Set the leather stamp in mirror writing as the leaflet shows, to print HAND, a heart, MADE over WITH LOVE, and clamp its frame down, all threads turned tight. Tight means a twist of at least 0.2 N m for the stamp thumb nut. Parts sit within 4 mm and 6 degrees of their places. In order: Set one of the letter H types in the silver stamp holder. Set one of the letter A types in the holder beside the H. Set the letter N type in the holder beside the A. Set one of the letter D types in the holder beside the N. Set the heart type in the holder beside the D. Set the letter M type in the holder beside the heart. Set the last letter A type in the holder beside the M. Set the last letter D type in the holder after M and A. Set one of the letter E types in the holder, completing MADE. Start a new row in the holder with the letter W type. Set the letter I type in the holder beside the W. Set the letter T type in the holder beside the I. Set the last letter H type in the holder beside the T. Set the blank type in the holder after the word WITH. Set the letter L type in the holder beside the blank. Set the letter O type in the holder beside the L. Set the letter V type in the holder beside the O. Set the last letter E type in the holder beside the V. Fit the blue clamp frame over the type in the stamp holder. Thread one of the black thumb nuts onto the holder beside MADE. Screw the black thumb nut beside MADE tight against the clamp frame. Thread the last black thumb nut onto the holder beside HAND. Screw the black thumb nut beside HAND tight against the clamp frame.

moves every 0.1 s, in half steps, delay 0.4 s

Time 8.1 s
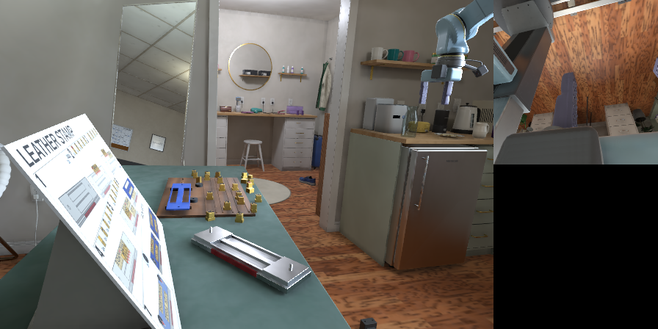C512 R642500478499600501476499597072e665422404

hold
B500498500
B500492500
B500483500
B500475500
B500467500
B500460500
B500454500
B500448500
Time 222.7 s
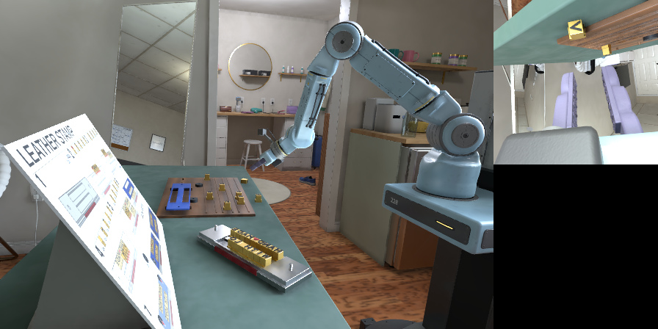C512 R509567528425562525468500405025e567462485

hold
hold
R493506503500502500500
R482514510500504500500
R476518510
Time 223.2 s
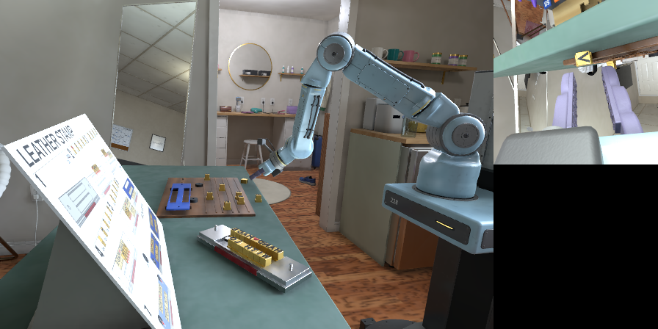C512 R508572527425562525468500405025e564466485

R477516507498502501500
R483512505
R486510504500500500475
hold
hold
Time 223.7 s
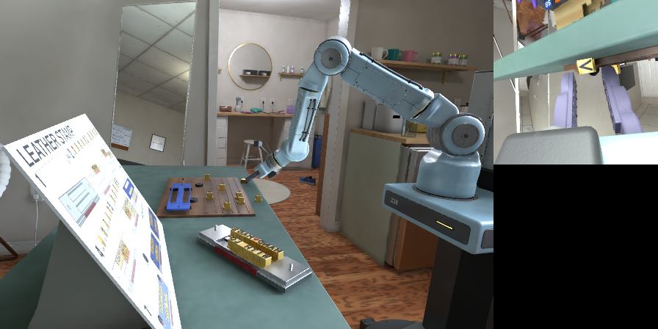C512 R504576529426562527466500406025e561471486

R500500500
hold
hold
hold
Re492508475
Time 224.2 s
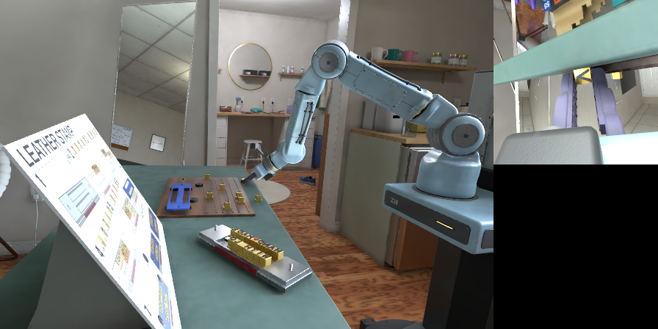C512 R502577530426562527466500406015e560472486

Re482518453
R500500500e481522445
Re482528447
Re484528446
Re484534446
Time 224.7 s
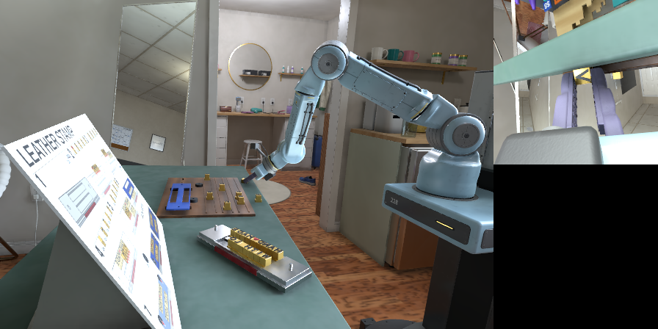C512 R502577530426562526466500406015e559474481

Re486536445
Re486538447
R498500501500502500500e487542445
Re488546446
R500500500e491550447
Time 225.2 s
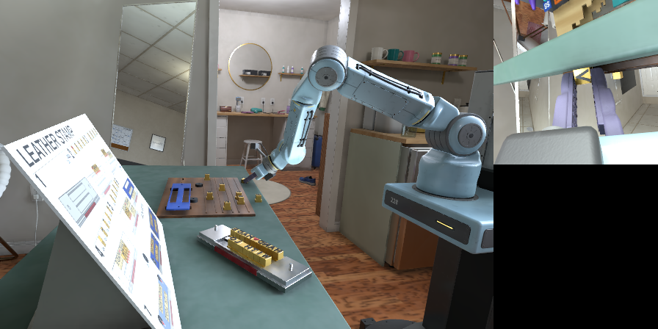C512 R502577530426562526466499406015e554482467

R501498502e492556449
Re493560453
R500494500e496550460
R500482500e502516473
R500458500
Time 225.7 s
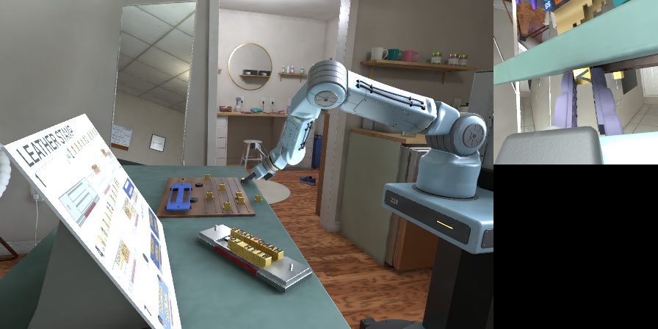C512 R502577530426562526466499406015e551495453

R500426500
R501404491499498498500
R501404471497492488500
R500426448492484475500e546394496
R500462424490476465500e543416493
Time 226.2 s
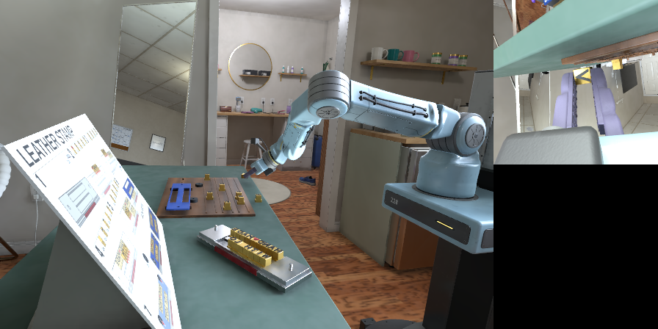C512 R502568530426562527466500406015e553494447

R501492409489470459500e537438491
R501504404493470457500e527464482
R503504405495470457500e513498460
R505504403498470453500e505524444
R505508398501468450500e503528446
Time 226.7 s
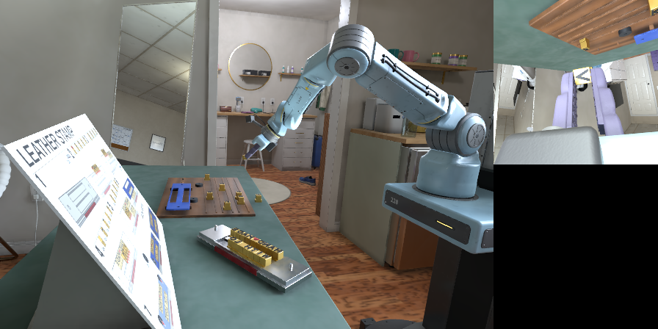C512 R502553514439579511482500402015e564470445

R505506394503466446500e505524455
R506504391507464445500e502528458
R505502389511462443500e500534459
R506502391514464446500e497542462
R505502389519464447500
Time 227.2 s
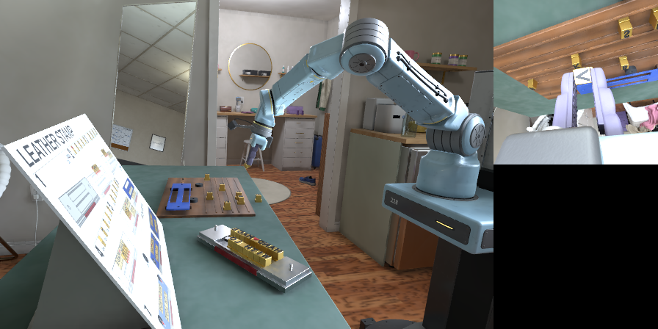C512 R504553487478598498512500401015e566472433

R504502390521464448500
R503500394525464451500
R502504402526466454500
R501510410525468461500
R500538437519478473500
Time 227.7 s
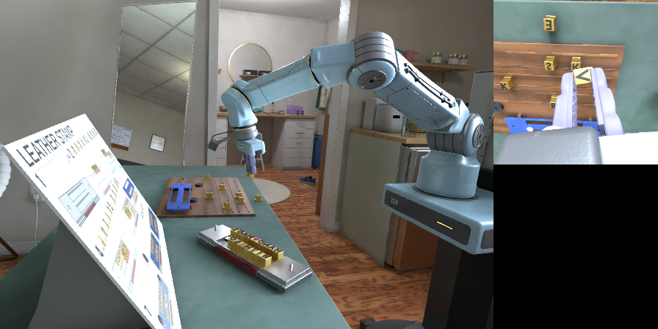C512 R505553458526596514545501411015e566483423

R500568463511488485500
R501580487505496491500
R500572496
R499552498
R500532500
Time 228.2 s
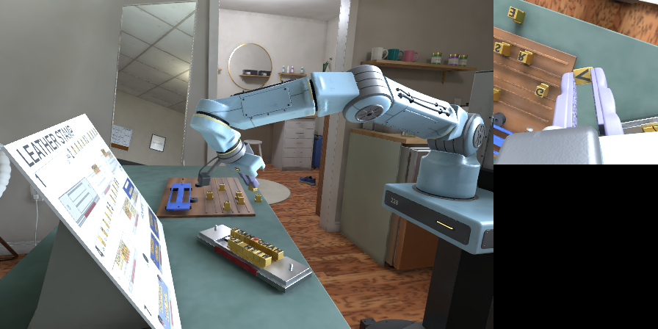C512 R505560438546580540565501424015e562502420

R502516499
hold
hold
hold
R500506500
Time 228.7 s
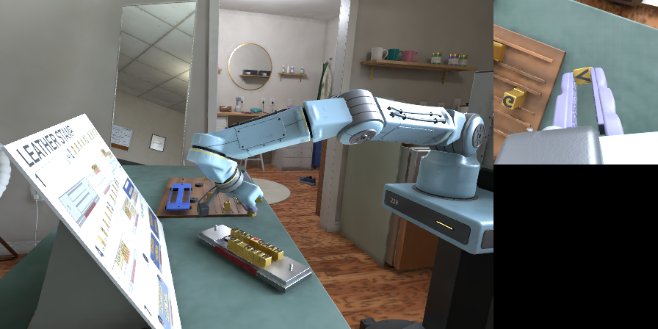C512 R506573438547579540565500424015e560510420

R500512500
R500514500
R500514500500498500510
hold
hold
hold
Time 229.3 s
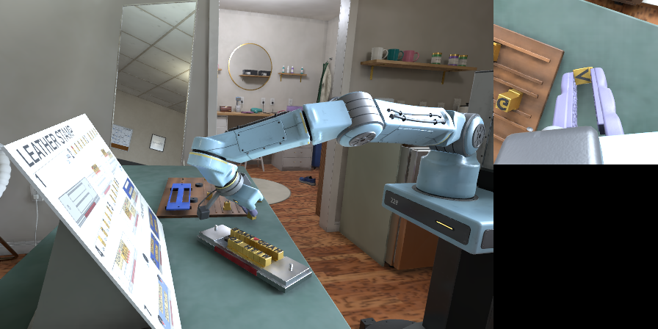C512 R506575438547579540565500424015e560511420

hold
R498496501
R496490502
R493480499499500503500
R491474495495500504500
R494480496487500514500
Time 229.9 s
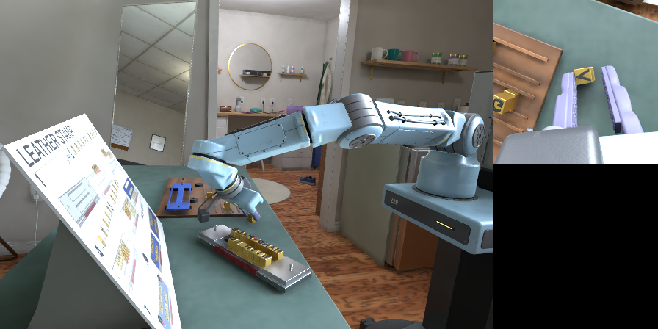C512 R506576438546579541566500425025e560512420

R498492501478500525500
R503496501474500531500
R503500503469500535500e537430469
R503500503465500541500
R502498504468500537500
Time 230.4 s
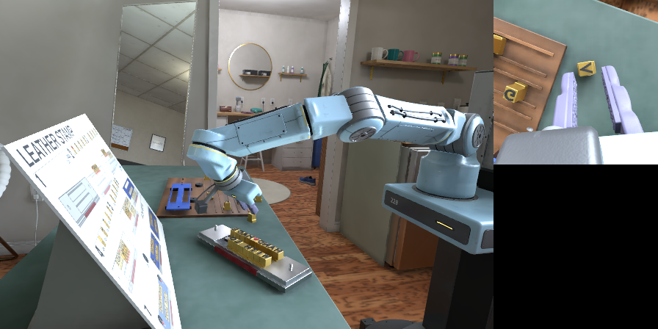C512 R504571438540585535566500425025e563503417

R502498504472500531500
R501500502481500523500
R501498502489500515500
R500500500494500507500
hold
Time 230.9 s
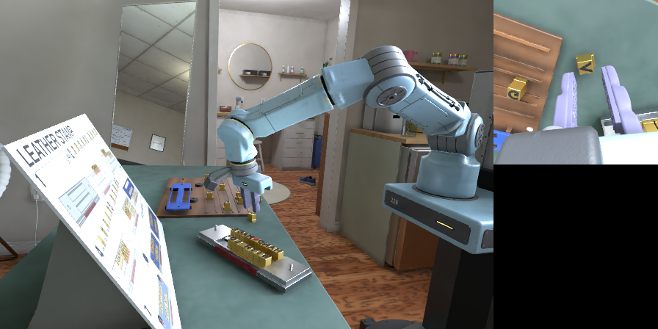C512 R504571438510599508566500425025e571485413

hold
R504512500500502500500
R507524501
R507530501500502500500
R502524499500502500475
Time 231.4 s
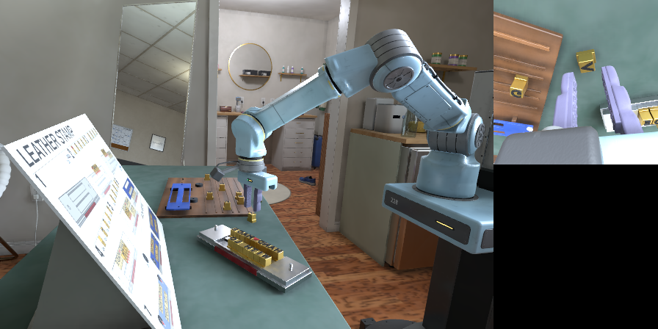C512 R505571439500600500566500425025e573481414

R500514500
hold
hold
hold
hold
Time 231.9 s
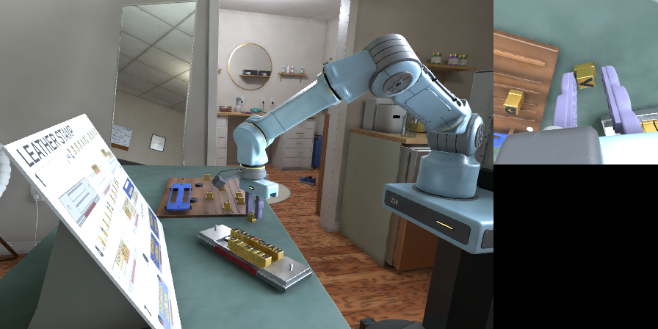C512 R506576439500600500564500423018e572484413

R500498500
R500484500
R499464498500498500500
R498432494500494500500
R496414486500486500500
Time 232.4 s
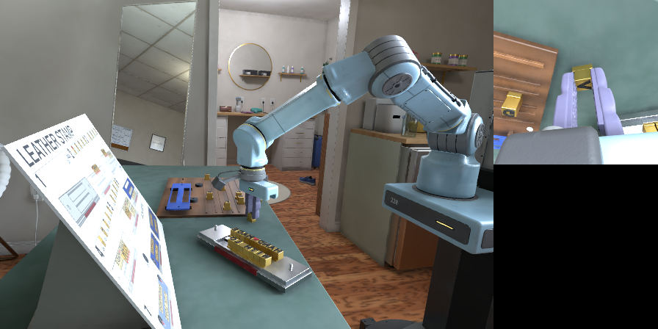C512 R506576439500600500564500423015e572484413

R490436467499464498500
R481474449499444498500
R475496441500436500500
R479498439498434501500
R479500439498434501500
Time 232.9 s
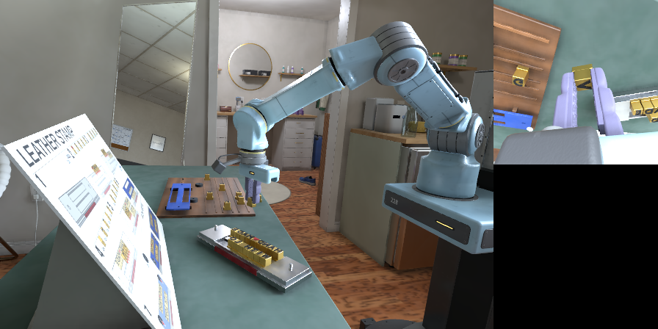C512 R505561437500600500571501429015e576474415

R477500440500434500500
R479500439500434500500
R479500439500434500500
R477500440500434500500
R477500440500434500500
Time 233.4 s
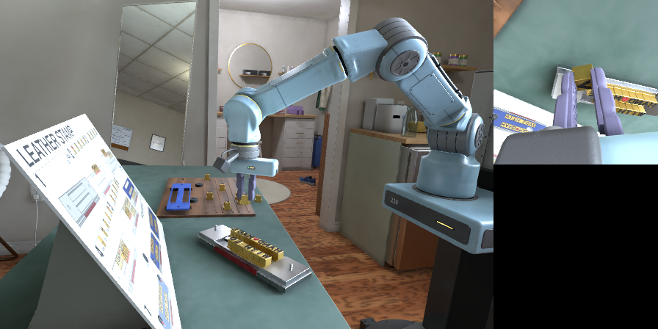C512 R499560420500600500599500483015e574476416

R480502441500436500500
R481508445500440500500
R486528461498456501500
R489546474498472501500
R495542487500486500500
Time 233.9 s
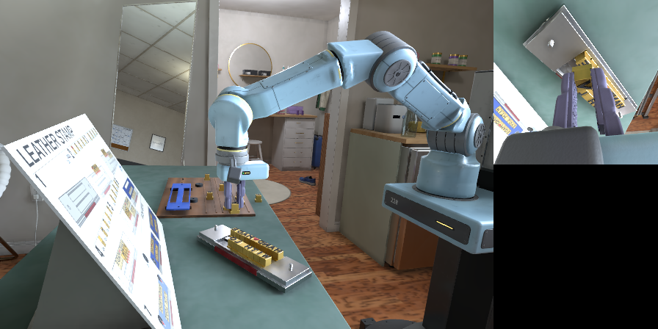C512 R493560404500600500590500544015e569484417

R498528496
R501514502
hold
R500500500
hold
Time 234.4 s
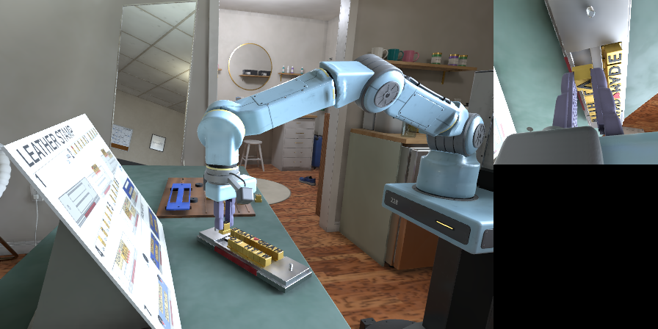C512 R490568396500600500572500569015e566493417

R502500499
R507506495
R510510492500498500500
R508514492
R503514497
R501512497
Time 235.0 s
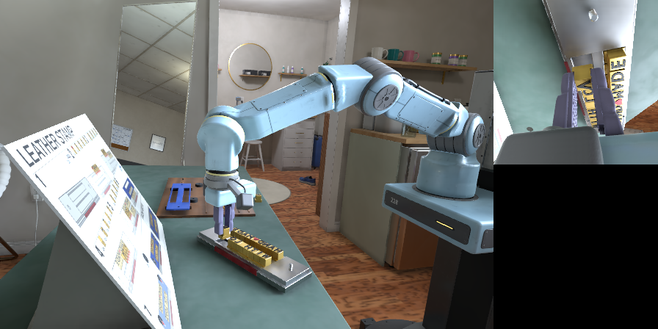C512 R491569396500600500573500569015e566493416

R503508497
R505504496
R503502497
R501502497
hold
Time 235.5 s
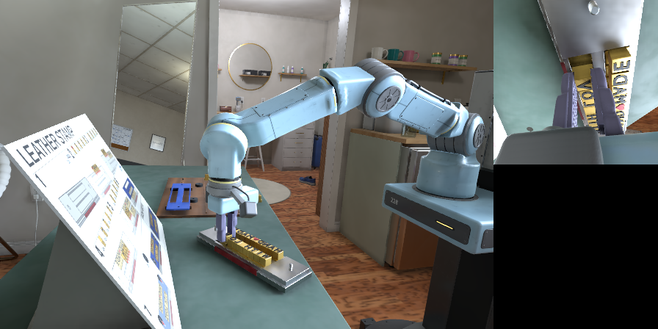C512 R492573395500600500572500569015e566494415

hold
R502502499499500498510
R502502499499500498506
hold
hold
R498496501
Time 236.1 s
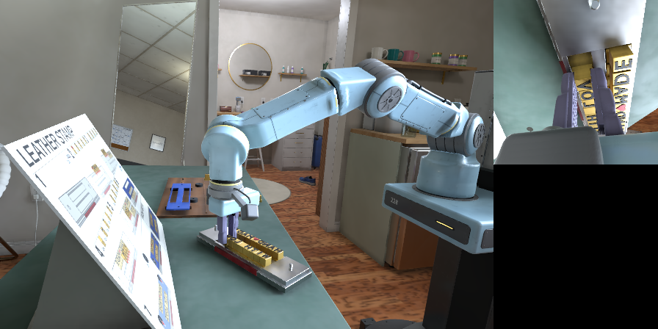C512 R493573394500600500572500570015e567494415

R496490502
R496480502
R498470501
R503458518500504500500
R510452550500512500500
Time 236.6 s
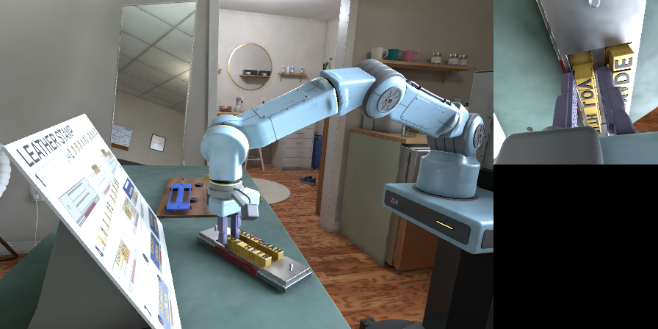C512 R492573394501600500572500570021e566494415

R516460584500520500500e520428517
R522480610500526500500
R525496622500528500500
R526500628500530500500
R527498625500530500504
